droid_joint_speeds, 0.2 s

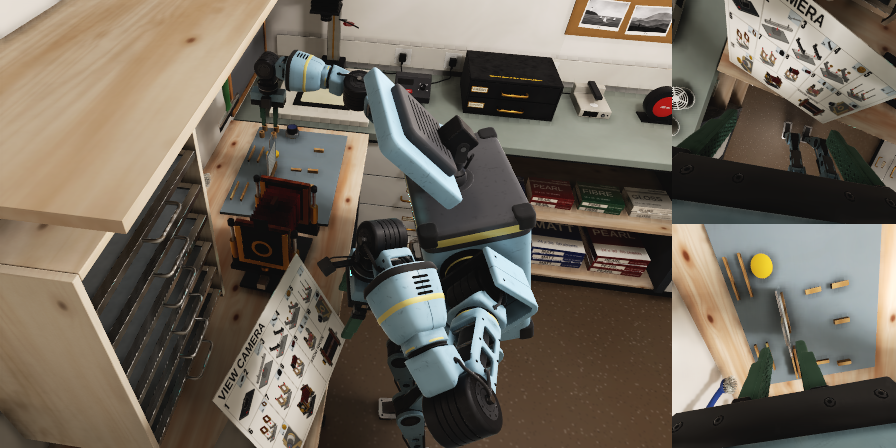R joints 132 53 -123 41 109 -92 85, 533 -610 241, 2 0 -100, -99 17 -2, 30. L joints 143 68 -83 132 115 -104 67, 317 289 352, 26 0 -97, 0 -100 0, 110. Torso joints 479. Base. Camera 388 923 1175, -5 -73 -68, -100 4 3

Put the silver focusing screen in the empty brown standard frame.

[-0.18, 0.09, 0.01, 0.16, 0.00, 0.22, 0.07, 0.73, -0.01, 0.00, -0.01, 0.00, -0.01, 0.00, 0.00, 0.00, 0.001, 0.000, 0.000, 0.00]
